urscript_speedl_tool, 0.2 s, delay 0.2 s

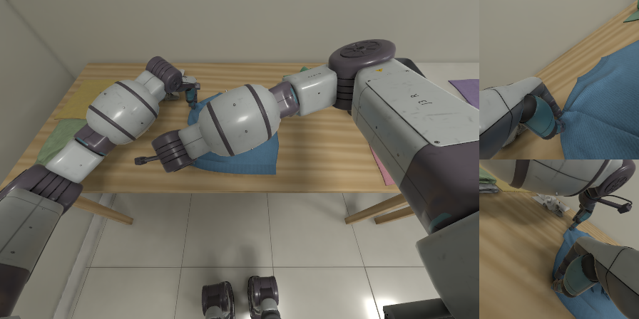R -182 580 346, 0 100 0, -6 0 100, 0, tips 21 44 154, 25 68 156, 9 54 93. L -209 579 634, 0 100 0, -7 0 -100, 0, tips 21 -44 153, 25 -68 156, 9 -55 93. Base. Head -6 60. Camera 1382, 0 86 50, 100 0 0

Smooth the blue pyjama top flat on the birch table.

speedl(in_tool([0.000, 0.000, 0.000, 0.00, 0.00, 0.00]), a=5) # right
rq_move(254) # right
set_thumb([0.005, 0.068, -0.028]) # right
set_index([0.012, -0.068, -0.027]) # right
set_middle([0.000, -0.003, -0.016]) # right
speedl(in_tool([0.000, 0.000, 0.000, 0.00, 0.00, 0.00]), a=5) # left
rq_move(255) # left
set_thumb([0.007, -0.034, -0.018]) # left
set_index([0.014, 0.056, -0.022]) # left
set_middle([0.000, -0.002, -0.014]) # left
set_base([0.000, 0.000, 0.00])
set_head([0.00, 0.00])
